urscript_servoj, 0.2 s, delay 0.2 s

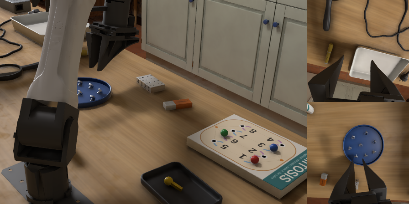R joints 35 38 68 84 85 31, 327 -64 73, -19 -3 -98, -7 100 -1, 25. L joints 0 25 72 82 89 0, 399 297 127, 0 -2 -100, 1 100 -2, 75. Camera -174 -773 418, 62 64 -45, 73 -69 2
servoj([0.6184, 0.6596, 1.1895, 1.4682, 1.4795, 0.5388]) # right
rq_move(169) # right
servoj([-0.0017, 0.4369, 1.2646, 1.4398, 1.5475, -0.0086]) # left
rq_move(0) # left

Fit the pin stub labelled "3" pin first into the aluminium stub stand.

servoj([0.6647, 0.7307, 1.1436, 1.4675, 1.4643, 0.5662]) # right
